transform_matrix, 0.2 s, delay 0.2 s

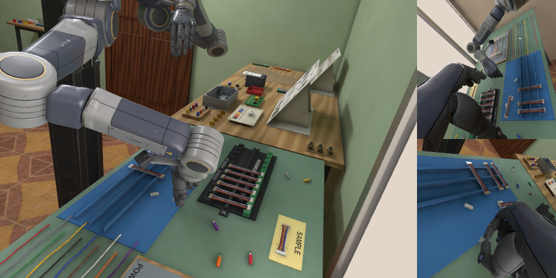R 350 -327 40, -1 2 -100, -38 93 2, 0, tips 17 36 106, 19 54 108, 7 45 64, -10 43 56, -22 42 51. L 223 19 319, 6 -25 -97, -23 94 -26, 96, tips 15 12 123, 21 -106 124, 4 -106 125, -13 -107 122, -28 -104 102. Base. Camera 474 -884 490, -11 89 -44, 98 18 12
right matrix: -0.927 -0.376 -0.014 0.350 -0.376 0.926 0.019 -0.327 0.006 0.023 -1.000 0.040; gripper: 0.000; thumb: 0.017 0.036 0.106; index: 0.019 0.054 0.108; middle: 0.007 0.045 0.064; ring: -0.010 0.043 0.056; little: -0.022 0.042 0.051
left matrix: -0.971 -0.231 0.061 0.223 -0.239 0.938 -0.250 0.019 0.001 -0.258 -0.966 0.319; gripper: 0.096; thumb: 0.015 0.012 0.123; index: 0.021 -0.106 0.124; middle: 0.004 -0.106 0.125; ring: -0.013 -0.107 0.122; little: -0.028 -0.104 0.102
base: 0.000 0.000 0.000

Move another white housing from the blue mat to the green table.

right matrix: -0.987 0.158 0.007 0.390 0.158 0.987 0.019 -0.333 -0.004 0.020 -1.000 0.013; thumb: 0.017 0.041 0.103; index: 0.020 0.049 0.105; middle: 0.007 0.044 0.064; ring: -0.011 0.043 0.057
left matrix: -0.971 -0.231 0.061 0.223 -0.239 0.938 -0.250 0.019 0.000 -0.258 -0.966 0.319
